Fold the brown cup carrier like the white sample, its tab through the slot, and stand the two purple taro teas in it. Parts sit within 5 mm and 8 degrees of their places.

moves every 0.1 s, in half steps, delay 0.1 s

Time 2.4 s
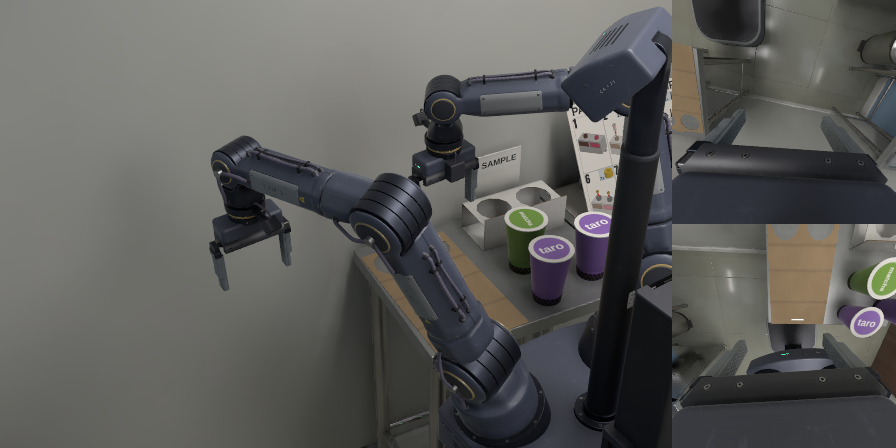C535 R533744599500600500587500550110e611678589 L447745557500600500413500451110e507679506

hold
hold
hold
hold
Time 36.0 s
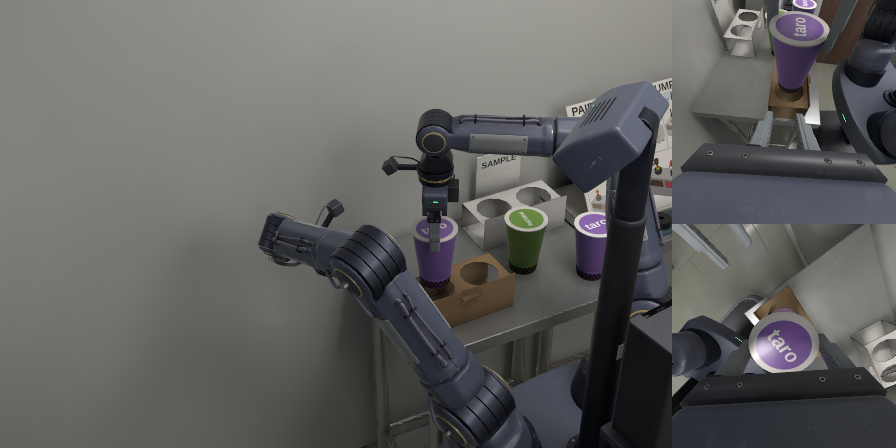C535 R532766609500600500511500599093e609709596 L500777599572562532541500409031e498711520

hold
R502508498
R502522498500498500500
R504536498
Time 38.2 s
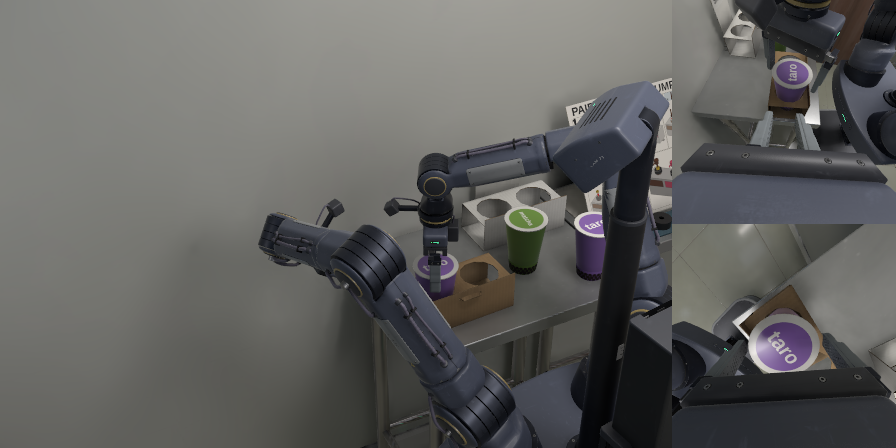C535 R532790609500600500510500599110e607711599 L500777599572562532541500409031e498711520

R510460501
R535448508500494502500
R563448518500490502500
R590466527500486500500
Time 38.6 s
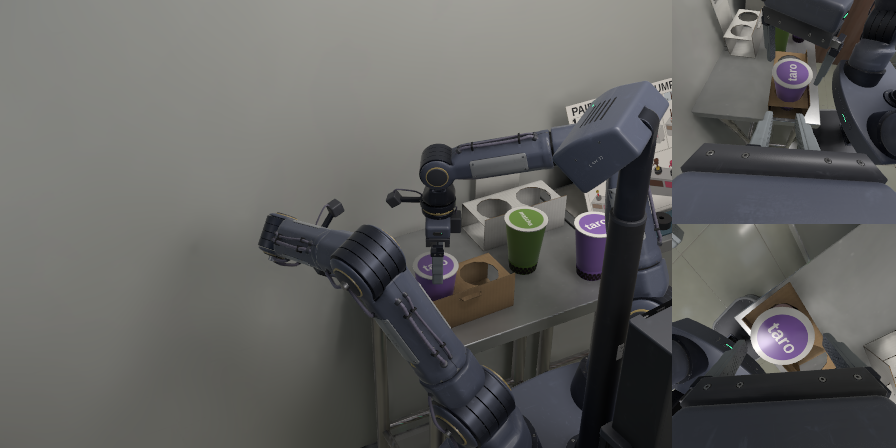C535 R536782610500600500508500600110e615708597 L500777599572562532541500409031e498711520

R604486532500482498500
R610498534500480500500
R610500534500482500500
R614498534500482500500
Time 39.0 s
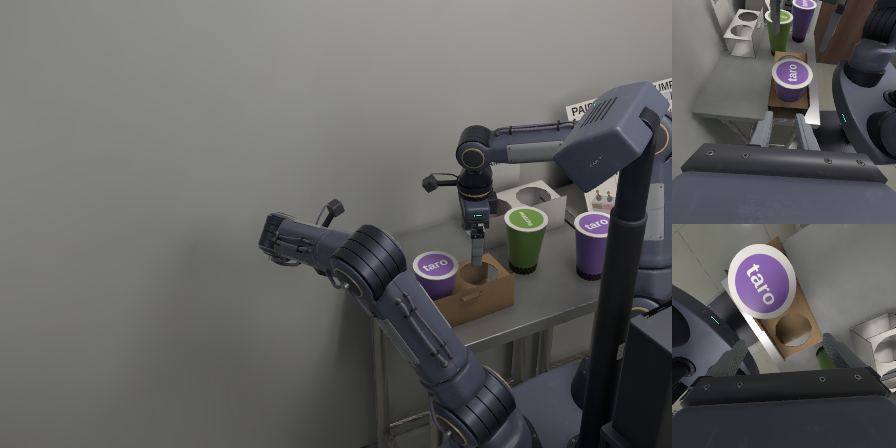C535 R556780617499600500495500600110e633706592 L500777599572562532541500409031e498711520

R610498534500480498500
R608498534500480498500
R608500534500482498500
R612500534500482500500
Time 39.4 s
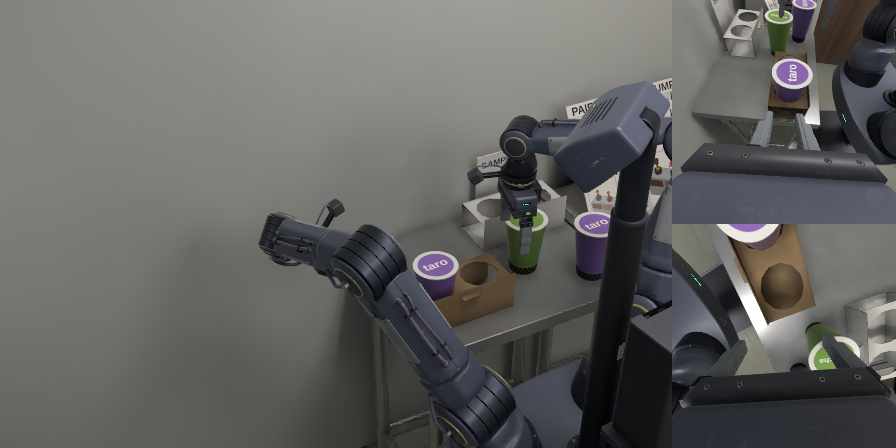C535 R579779624500600500482500598110e646705583 L501777599572562532541500409031e498711520

R610500532502480500500
R608498532502480500500
R608500534500482498500
R606506532500484498500
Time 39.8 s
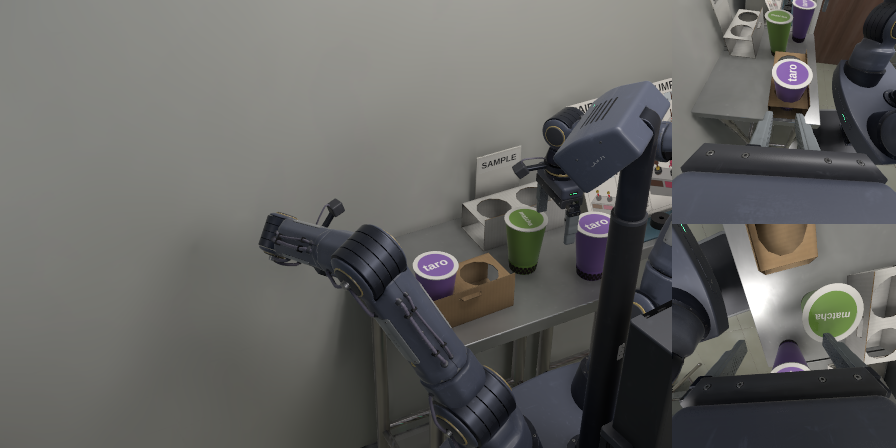C535 R601780631499600500469500595110e654705573 L501777599572562532541500409031e498711520

R596512529500484498500
R573516522
R547518513
R522512505
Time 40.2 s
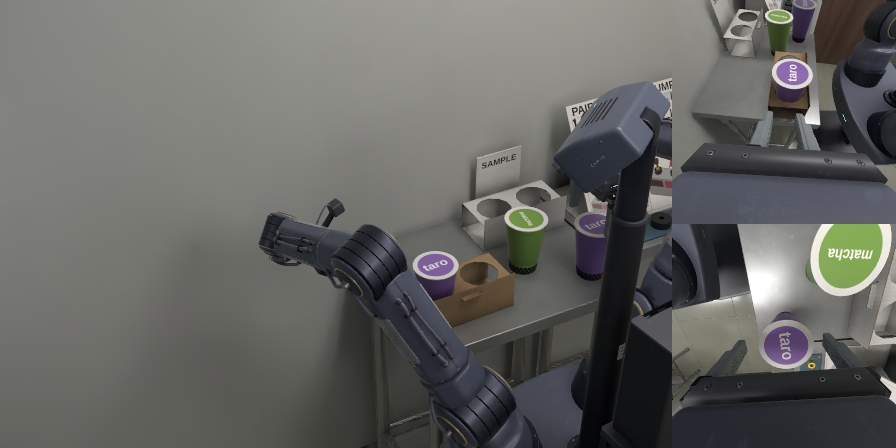C535 R618782636500600500461500592110e655705570 L501777599572562532541500409031e498711520

R508504502502500500500
hold
hold
hold
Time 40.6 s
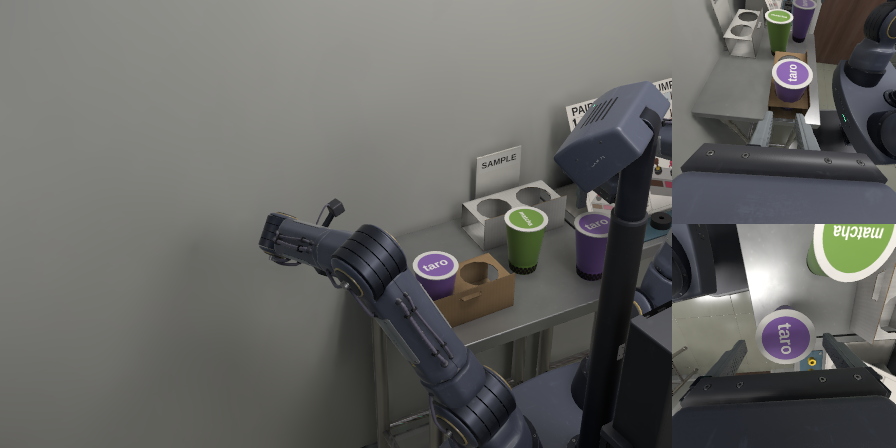C535 R620784637500600500461500592110e655705569 L501777599572562532541500409031e498711520

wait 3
R500500498
hold
hold
R500498498
hold
R502502502
R502506504500498500496
R502508504
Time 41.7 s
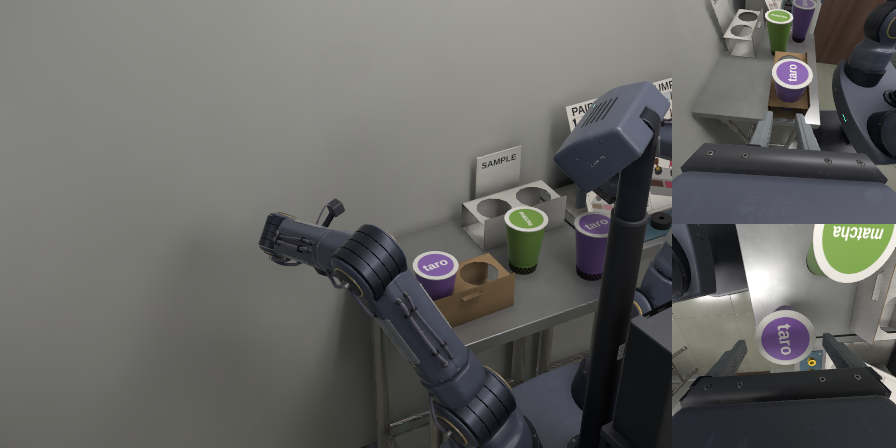C535 R620784637500600500461500592110e655705570 L501777599572562532541500409031e498711520

R502508500
R502510498
R502510498
R500510500
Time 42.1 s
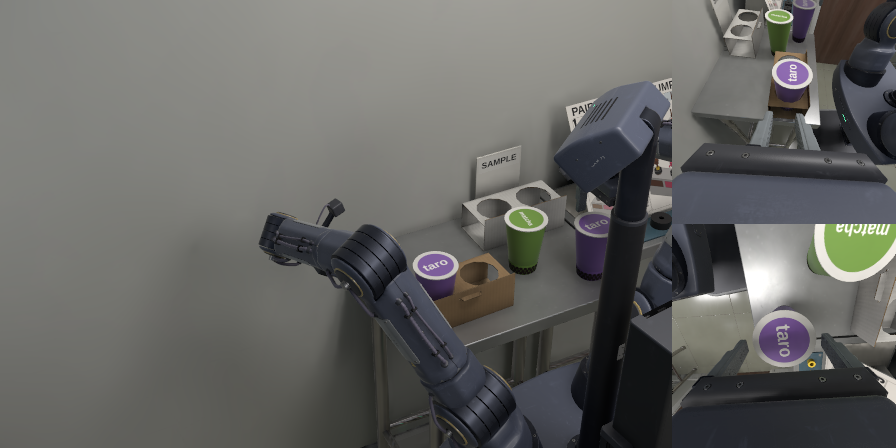C535 R620786637500600500460500592106e655705571 L501777599572562532541500409031e498711520

R500508500
R500508498500500500497
R502508498500500500497
R502510498
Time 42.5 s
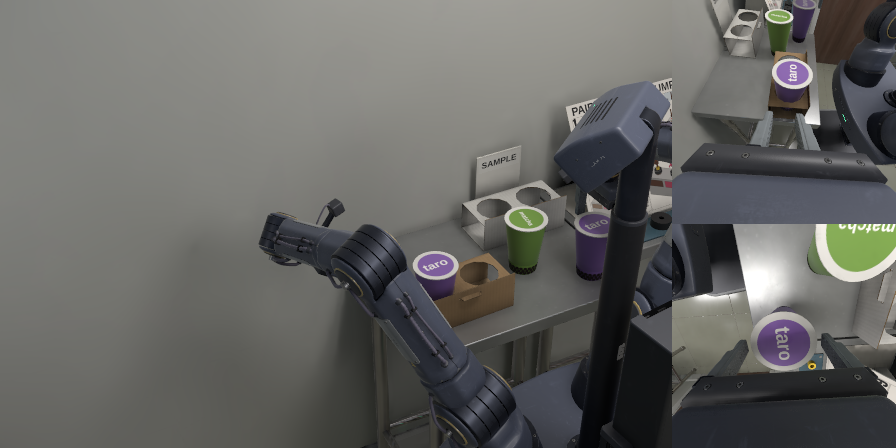C535 R620788638500600500460500592106e654705571 L501777599572562532541500409031e498711520

R502510498
hold
hold
hold
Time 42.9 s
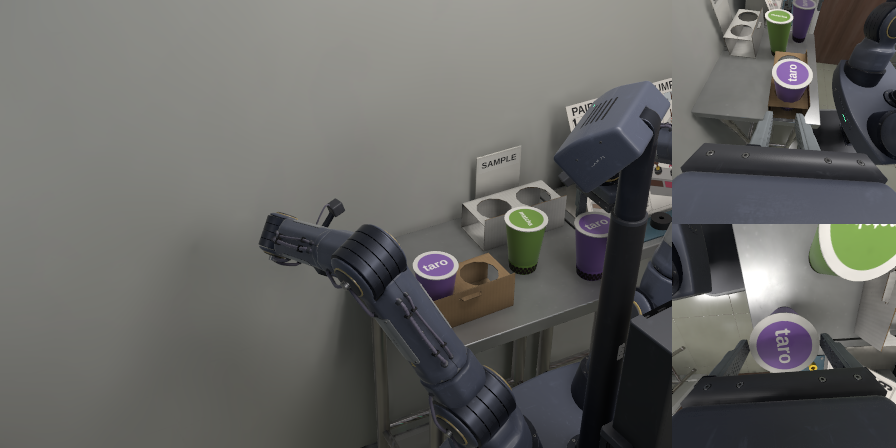C535 R620790637500600500460500592103e654705572 L501777599572562532541500409031e498711520

R500498500500500500496
hold
R500500498500500500496
hold
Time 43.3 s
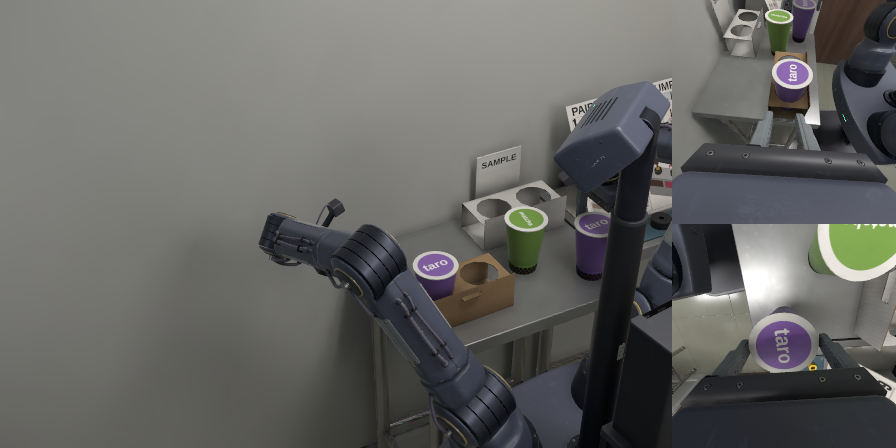C535 R620790638500600500460500592095e654705572 L501777599572562532541500409031e498711520

R502498498500500502496
hold
R502498498500500500496
hold
